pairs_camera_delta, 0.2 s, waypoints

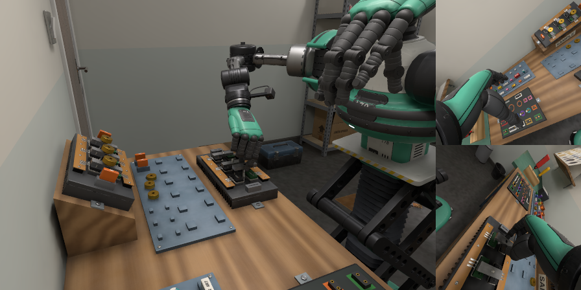R 66 48 706, -16 94 31, 37 34 -86, 5, tips 15 32 124, 16 59 126, 7 45 62, -10 43 56, -22 42 51. L 181 -71 355, 0 93 38, 92 -15 36, 96, tips 15 12 123, 21 -106 124, 4 -106 125, -13 -107 122, -28 -104 102. Base. Camera 387, 0 -93 -38

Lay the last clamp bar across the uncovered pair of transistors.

R: position x=-1 y=+2 z=+0 rotation rx=+0.0 ry=-0.9 rz=-0.4 grip=-5 thumb thumb_x=+1 thumb_y=+11 thumb_z=-4 index index_x=+2 index_y=-12 index_z=-4 middle middle_x=+0 middle_y=+0 middle_z=+0 ring ring_x=+0 ring_y=+0 ring_z=+0 little little_x=+0 little_y=+0 little_z=+0 | L: position x=+0 y=+0 z=+0 | base forward=+0 left=+0 turn_left=+0.0
